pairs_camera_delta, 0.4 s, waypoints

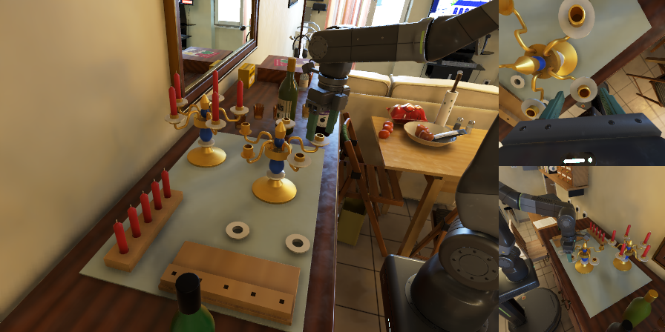R 187 -90 824, -9 84 54, 78 -29 56, 69. Base. Camera 563, 4 -84 -54

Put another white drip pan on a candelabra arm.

position x=-15 y=+4 z=-66 rotation rx=-0.6 ry=+8.5 rz=+4.4 grip=+2 | base forward=+0 left=+0 turn_left=+0.0
